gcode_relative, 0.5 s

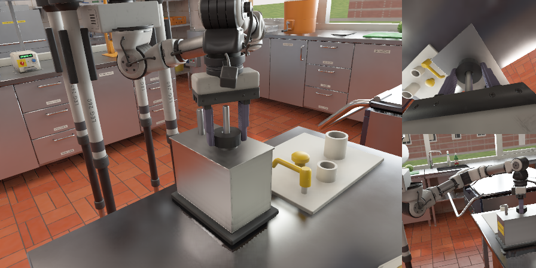R 774 -58 1095, 0 0 -100, -35 -94 0, 52. Camera 1186 -376 1330, -77 49 -40, 56 83 -7

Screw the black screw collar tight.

G91 G1 X0.0 Y0.1 Z1.3 A0.0 B0.0 C-7.6 S42.8
